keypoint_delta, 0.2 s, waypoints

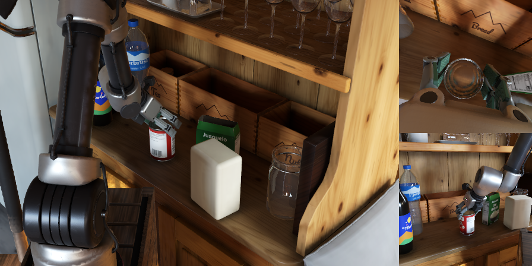R -102 761 1330, 43 77 47, 74 0 -67, 75. Camera 868, 0 51 86, 100 0 0

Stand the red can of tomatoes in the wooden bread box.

R500500500510500491489500510
